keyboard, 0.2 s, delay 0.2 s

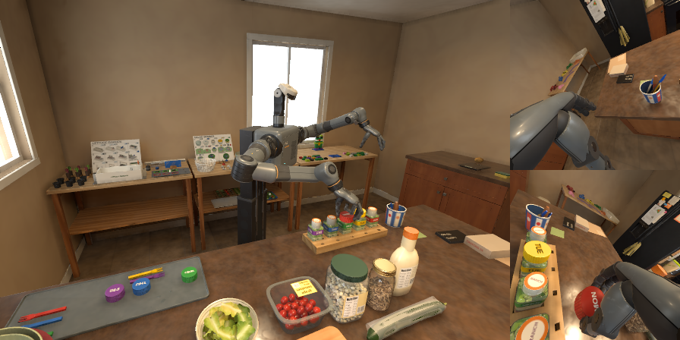R 408 524 956, 1 100 1, 92 -1 -39, 50, tips 18 13 123, 27 79 124, 6 79 125, -14 43 56. L 726 342 1490, 0 100 -1, -87 1 50, 96, tips 17 13 122, 29 -106 123, 6 -107 125, -18 -107 121. Base. Camera 701, 0 32 95, 100 -1 0

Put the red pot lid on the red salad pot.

R> d45 r2 w37 e1 x15 thumb -2 0 0
